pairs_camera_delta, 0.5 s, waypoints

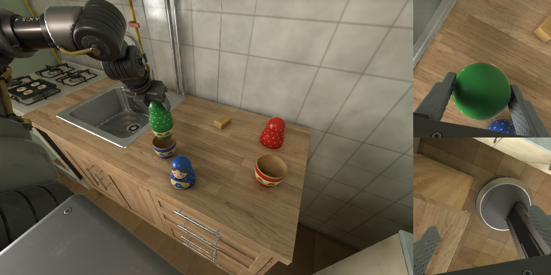R 363 154 219, 0 73 68, 14 68 -72, 110. L -167 -110 602, 11 30 95, 97 16 -16, 64. Base. Head 31 43. Camera 563, 0 -73 -68

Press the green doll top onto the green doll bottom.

R: position x=+0 y=+0 z=+0 | L: position x=-2 y=+15 z=-2 rotation rx=-0.3 ry=+0.1 rz=+0.0 grip=-9 | base forward=+0 left=+0 turn_left=+0.1
